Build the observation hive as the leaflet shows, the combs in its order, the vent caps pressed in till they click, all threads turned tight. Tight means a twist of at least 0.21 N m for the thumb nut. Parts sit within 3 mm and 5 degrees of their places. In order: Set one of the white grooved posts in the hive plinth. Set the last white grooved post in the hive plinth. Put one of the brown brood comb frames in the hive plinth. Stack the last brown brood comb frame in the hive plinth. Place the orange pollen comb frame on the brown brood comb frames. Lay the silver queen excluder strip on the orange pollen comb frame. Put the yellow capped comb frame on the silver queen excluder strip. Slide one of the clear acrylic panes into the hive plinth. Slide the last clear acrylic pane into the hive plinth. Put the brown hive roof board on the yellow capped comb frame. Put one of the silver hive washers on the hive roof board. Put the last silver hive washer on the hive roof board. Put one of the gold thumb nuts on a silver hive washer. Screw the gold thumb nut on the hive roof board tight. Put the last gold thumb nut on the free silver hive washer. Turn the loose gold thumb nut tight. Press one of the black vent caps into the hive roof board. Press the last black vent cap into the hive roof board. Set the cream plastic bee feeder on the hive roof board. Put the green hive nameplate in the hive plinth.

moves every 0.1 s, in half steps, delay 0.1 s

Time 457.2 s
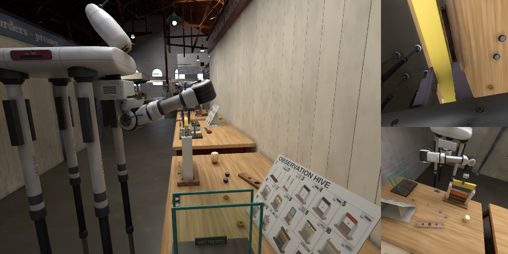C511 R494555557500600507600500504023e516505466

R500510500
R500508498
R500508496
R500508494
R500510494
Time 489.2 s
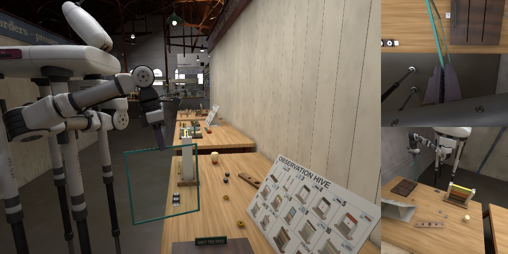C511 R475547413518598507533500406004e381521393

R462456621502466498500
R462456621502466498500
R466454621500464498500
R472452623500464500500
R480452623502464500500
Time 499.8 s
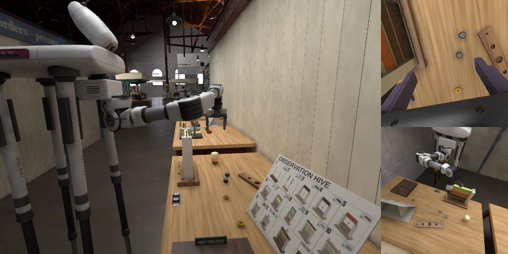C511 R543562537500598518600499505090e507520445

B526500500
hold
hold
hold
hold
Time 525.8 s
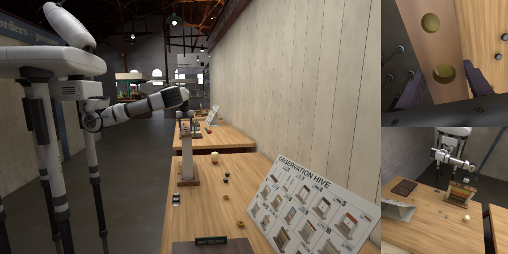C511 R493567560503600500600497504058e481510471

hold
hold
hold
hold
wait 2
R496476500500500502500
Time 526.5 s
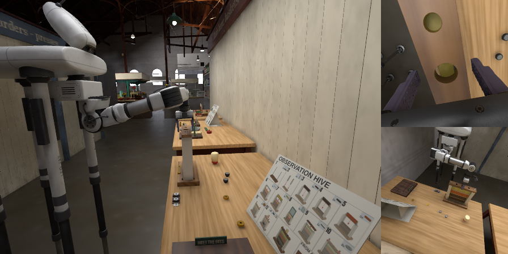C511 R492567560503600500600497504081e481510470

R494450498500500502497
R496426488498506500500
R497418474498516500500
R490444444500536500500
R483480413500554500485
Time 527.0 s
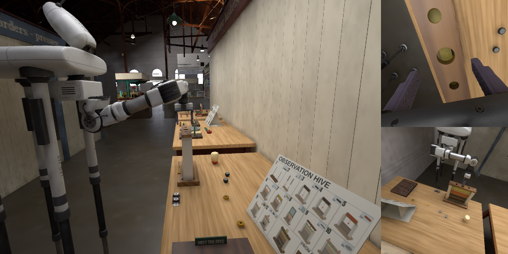C511 R491552556502600499600498495078e477501465

R482502399502562502500
R480510397502564502493e478516401
R480514397500566502500e474526401
R482514399500566502493
R482512399500566502500
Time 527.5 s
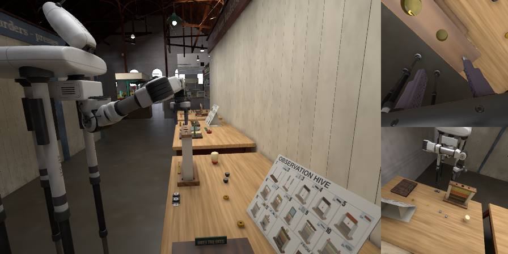C511 R486553529501600499580498441052e469502438

R480512397502564502494
R480516397502564502500
R480520399500564502493
R482542403500560502500
R483566411500556502500
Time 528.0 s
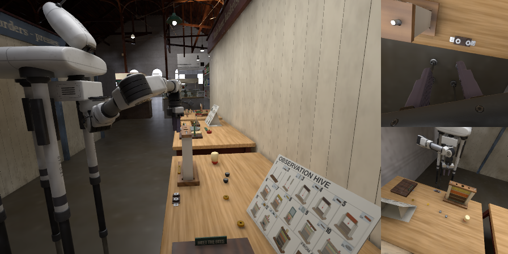C511 R481558502500600500532500405038e450501414

R488592436500542502500
R494612460500524500500
R497622482500510500500e509556486
R498624494e522562497
R500624500e528564505
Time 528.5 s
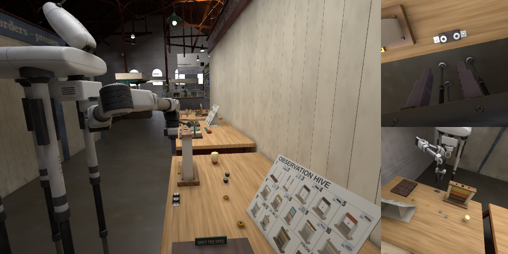C511 R478586489499600501505501400038e446513406

R500622502
R500618502
R498610500
R500594498
R500576500
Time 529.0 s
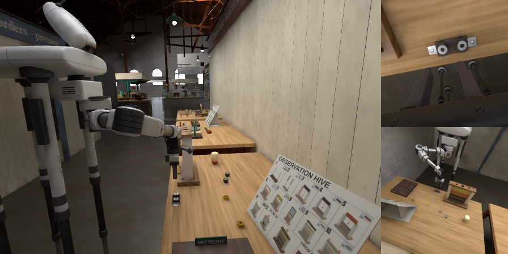C511 R478615489499600501505501400038e451527408

R500554500
R498536500
R500518500
R500506500
hold
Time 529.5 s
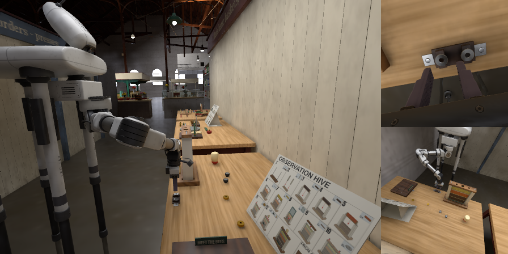C511 R478629489499600501505501400038e453535409

hold
R500514504
R502530506
R502538506
R500536504
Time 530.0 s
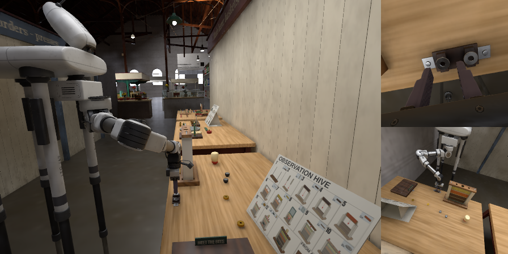C511 R478634490499600501505501400038e455539411

R500528502
R498520502
hold
R500504500498500500500
hold
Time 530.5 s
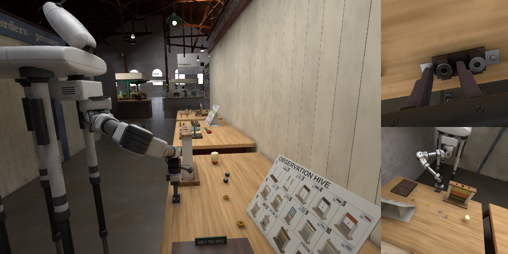C511 R478638491499600501505501400038e455542412

R500500500500500500462
hold
hold
hold
hold
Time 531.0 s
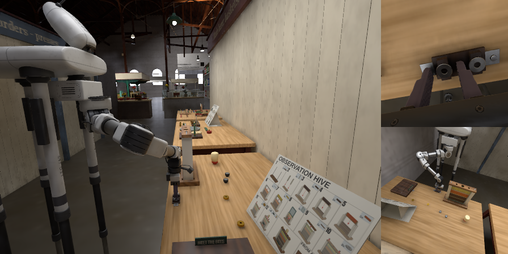C511 R478639491499600500505500400024e456542412

hold
hold
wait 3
R500478500
R500452500
R500426500
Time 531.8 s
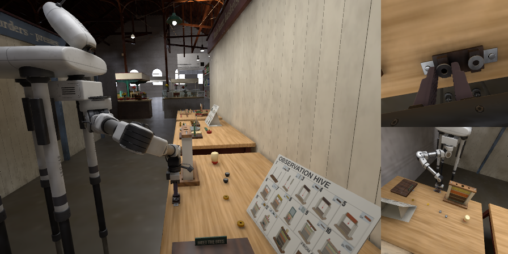C511 R478634491500600500505500400023e455539411

R498408502500498502500
R498396508502490502500
R495392516502480504500
R493396530504464506500
R490402544506450508500e511460516
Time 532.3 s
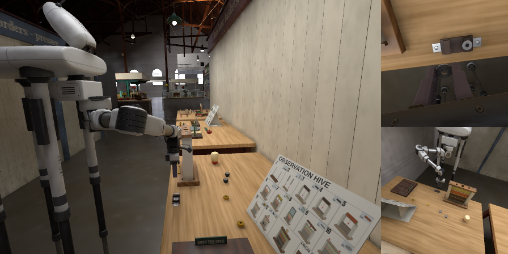C511 R477606494497600501520502402023e453522410

R490410552508440508500e519476523
R488416554508438510500
R488420554508436510500
R488420552508436508500
R490420552508438508500
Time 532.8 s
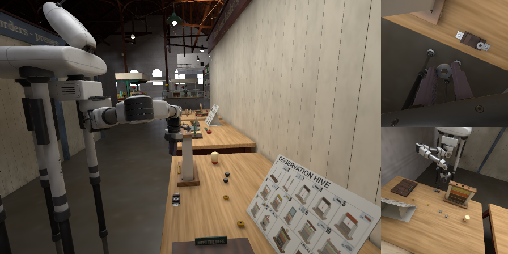C511 R474586506488599504566511425023e458517416

R488420552508438508500
R488420552508436508500
R490420550508436508500
R498422550506438510500
R514426549506442508500
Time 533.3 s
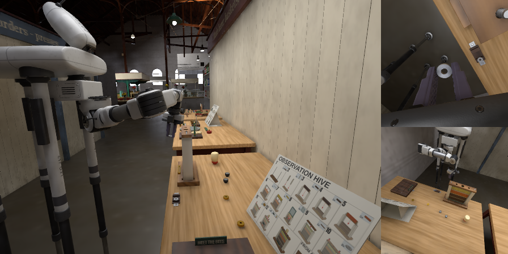C511 R472561521478598500596521481023e469513432

R549446536506456506500
R581470523504474504500e516480547
R588488511e509476534
R576496505500498498500
R556502500
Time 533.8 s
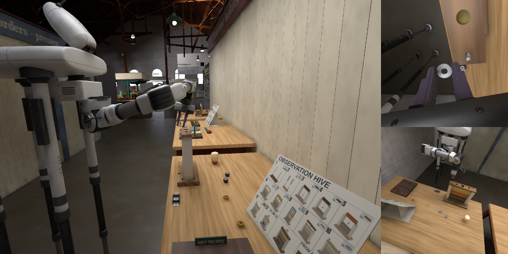C511 R488553527475597498597526504023e474509443

R538504499
R520502501
R506500500
hold
hold
R500504500
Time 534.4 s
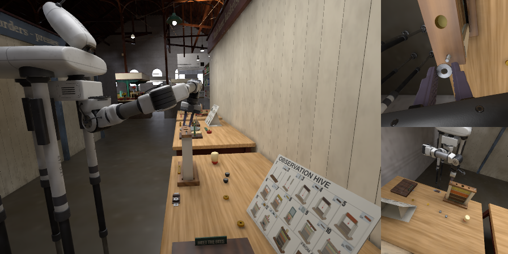C511 R495553527476597498597525504023e475510446

R498508502
R498510502
R500510502
R500512500
R500512500
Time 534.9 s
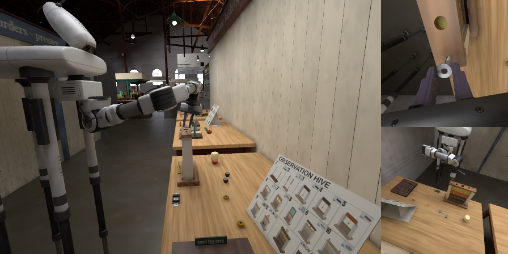C511 R494555528475597498597525504023e475511446

R500512500
R500510500
R500510500
R500510500
R500510500
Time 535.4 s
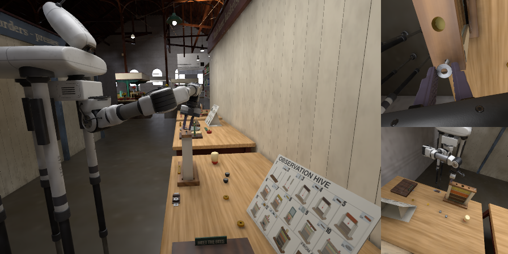C511 R494558528476597498597525504023e476512445

R500510500
R500508500
R500506500
R500504500
R500504500
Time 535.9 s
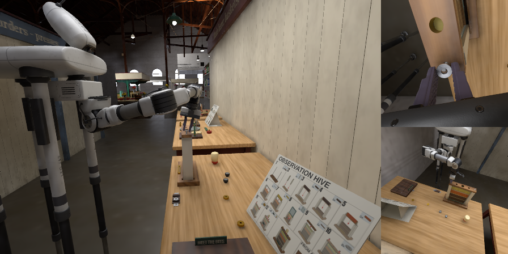C511 R494561528475597498597525504023e476513445

R498504500
hold
R498502500
R498502500500500498500
R498502498500500494500
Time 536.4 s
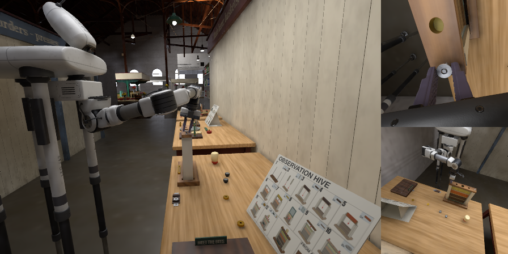C511 R494561528476597498597524504023e476513445

R498502498500500488500
R498502500501500482500
R500504500501498480500
R500508500501498478500
R500508500501500480500
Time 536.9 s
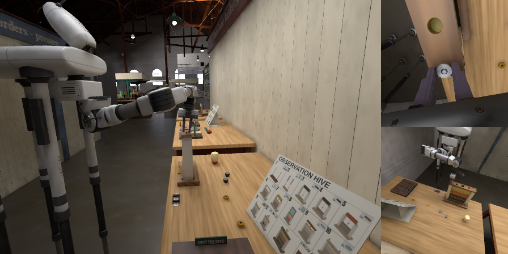C511 R494562528490600499599510504023e474510442

R500508500501502484500
R500508500500500492500
R500506500
R500504500500500500500
hold
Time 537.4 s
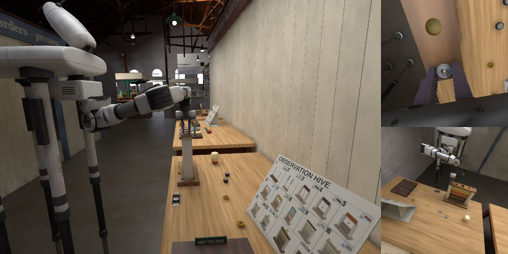C511 R494564528500600499600500504023e473510440

hold
R500500500500500500513
hold
hold
hold
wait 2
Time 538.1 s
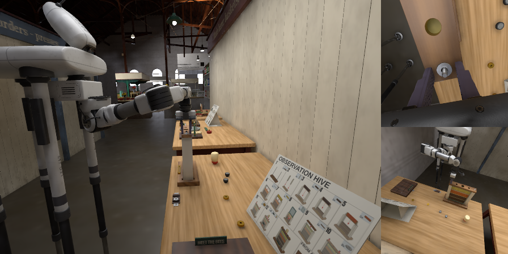C511 R494564528500600499600500504036e473510440

hold
hold
R500476500
R498452496500502500500
R493446482500516500500
R489458466500532500500
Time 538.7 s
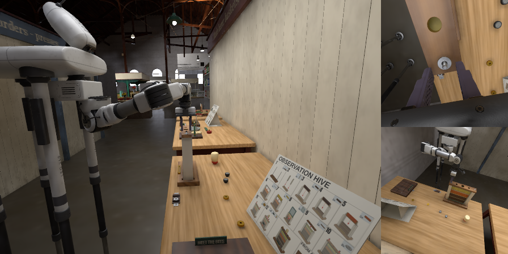C511 R493557526500600499600500499036e471506439

R484500445500550500500
R479544431500562500500
R477564425500566500500
R477566423500566500500
R479564423500566500500
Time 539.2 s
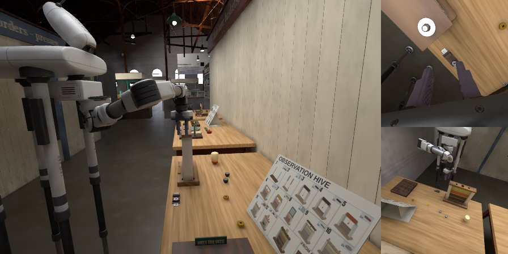C511 R488566508500600499585499447036e460505423

R479564425502568502500
R479564425502568500500
R477566425500566500500
R477572425500566500500
R479580429500564500500
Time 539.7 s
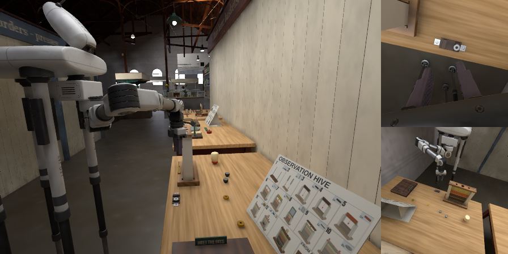C511 R482584488500600500537500407036e445509407

R482596439500554500500
R488612453500540500500
R491620474500524500500
R496616490500510500500
R498600498
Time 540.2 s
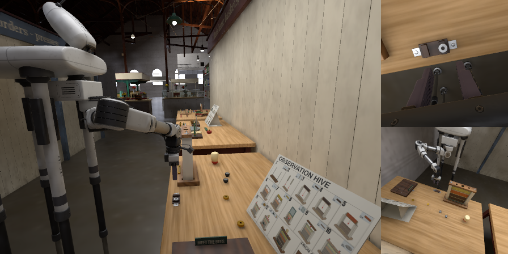C511 R479611478499600500505500400036e441519402

R500582500
R500560500
R500540500
R500518500
hold
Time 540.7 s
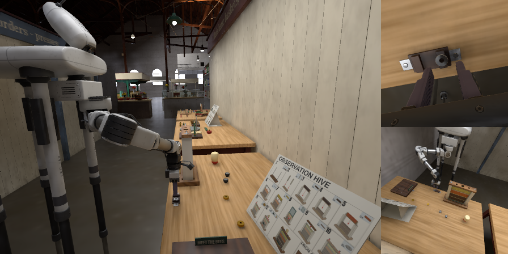C511 R479629477499600500505500400036e445532403

R500500500
hold
R500502500
R500514504
R500530506
R500538506
R500536504
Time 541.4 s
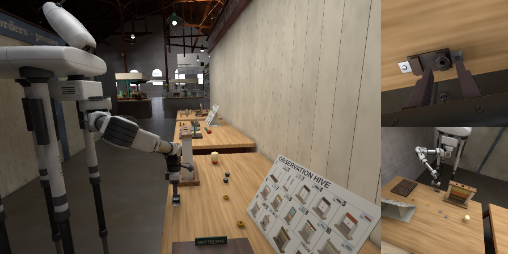C511 R479633478499600500505500400036e447535404

R498528502
R498520500
R500510500
R500504500
hold
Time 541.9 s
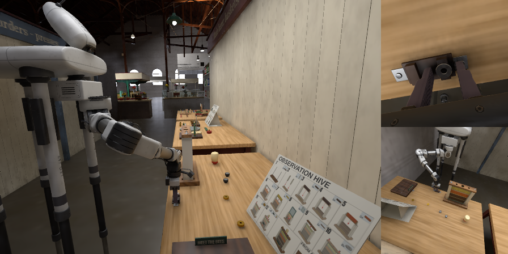C511 R479639479499600500505500400036e447539405

hold
R500500500500500500464
hold
hold
hold
hold
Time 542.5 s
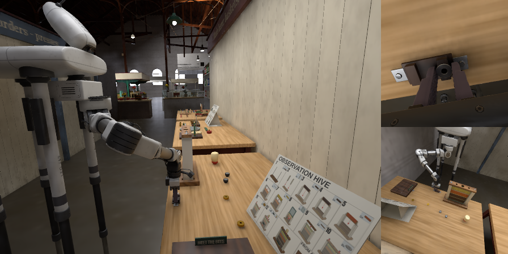C511 R479639479499600500505500400023e447539405

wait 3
R500474500
R500446500
R500418500
R500400502e484442491
R498390508500496502500e484438493
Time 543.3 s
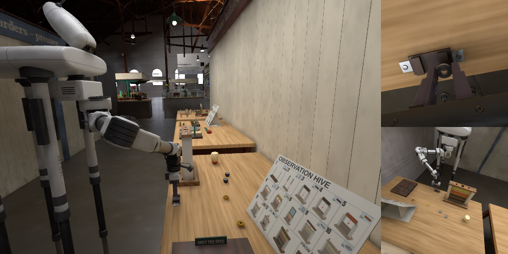C511 R479625479500600500505500400023e445528403

R493388520500490502500
R484392541500480502500
R478400565500468502500
R471416587500458500500
R466430605500450500500
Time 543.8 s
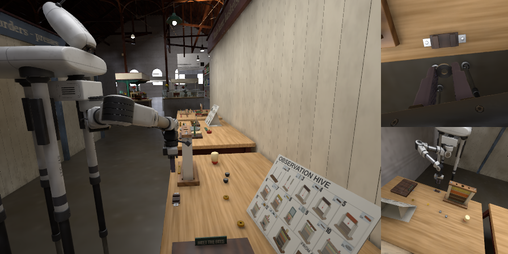C511 R475597489499600500523500403023e449513409

R466438615500446502500
R468442617502446502500
R476444617502448504500
R483446619502450504500
R493448622504450506500
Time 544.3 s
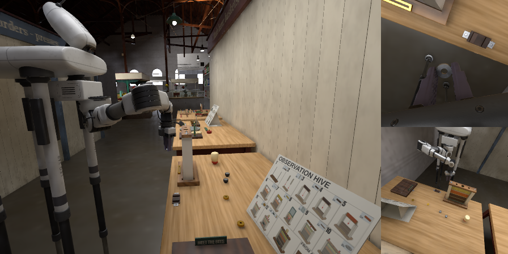C511 R467581520498600499567501425023e469507434

R503450622506452508500e554512610
R513454623506456510500
R521456621506458510500
R525456621506460510500
R527458621506460510500
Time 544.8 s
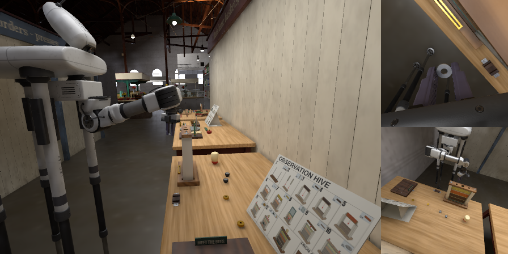C511 R470567553489599501591511460023e480510465

R529460619504460512500
R532460617504462512500
R534460613506464510500
R538464604506466508500
R553476570504476504500
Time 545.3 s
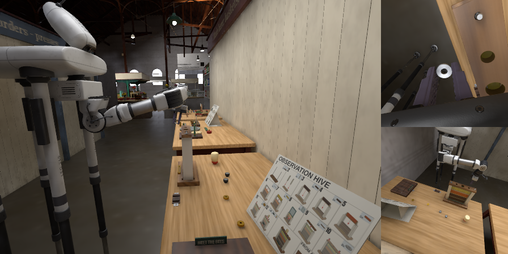C511 R477557582478597499597522492023e480512494

R565490534502490502500
R562498510500498500500
R546502500
R524502499
hold
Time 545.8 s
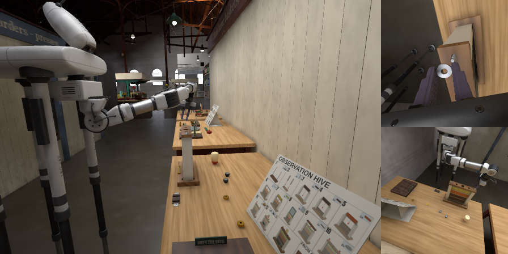C511 R491553592475597498597525504023e476513510

hold
hold
R502502500
R502506502
R502510502
R502512500
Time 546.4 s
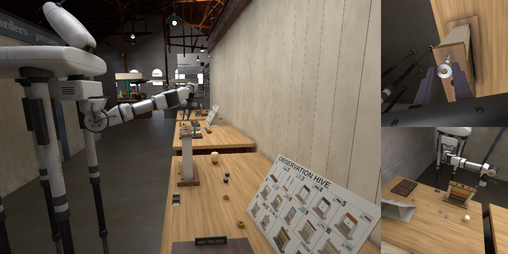C511 R492554592475597498597525504023e475514510

R500512500
R500510500
R500510500
R500510500
R500512500
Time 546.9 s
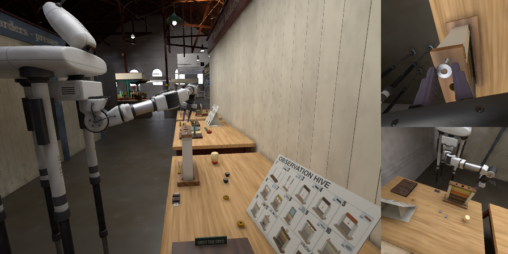C511 R492557592475597498597525504023e476515510

R500512500
R500510500
R500508500
R500506500
R500506500
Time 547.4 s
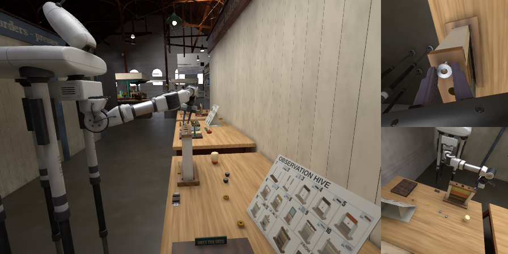C511 R492560593475597498597525504023e476516510

R500504500
R500504500
hold
R498502500
R498504500
R498502500500500498500
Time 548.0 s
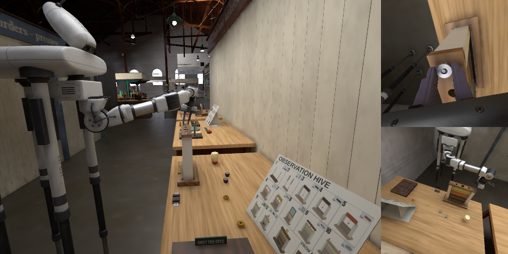C511 R492561593475597498597525504023e477517509

R498502500500500492500
R500502500501500486500
R500504500501500482500
R500506500501500478500
R502506500501500478500
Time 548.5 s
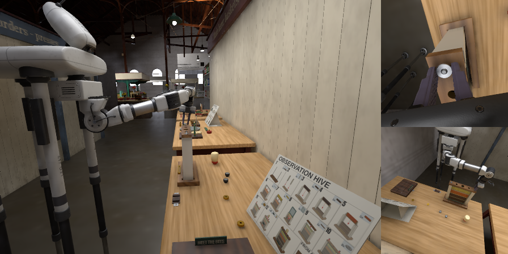C511 R491562593487599498599514504023e477514506

R502506500501500480500
R500508500503500484500
R500506500
R500504500500500498500
hold
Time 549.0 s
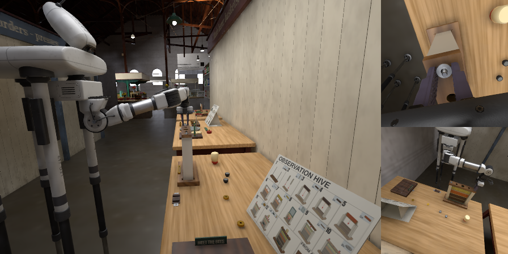C511 R492564592500600499600500504023e477512504

hold
hold
R500500500500500500513
hold
hold
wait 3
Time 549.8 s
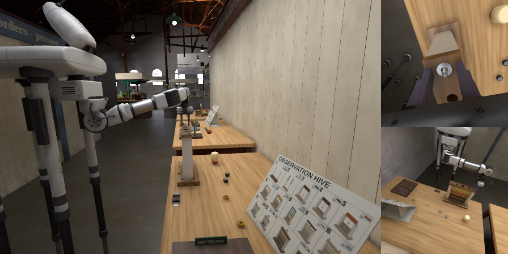C511 R492564592500600499600500504036e477512504

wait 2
R500478500
R500450498
R502422498
R508416490498500500504
R531448465
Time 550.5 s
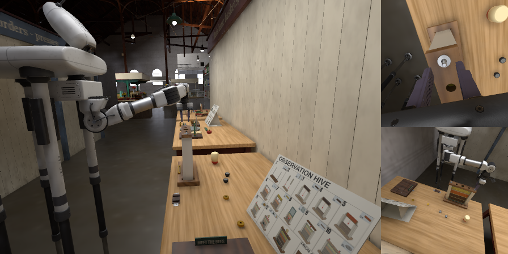C511 R492552592500600499600500504036e475505505

R556494438500500500507
R571538425
R571562423500500500503
R571570423
R569570423500500500503
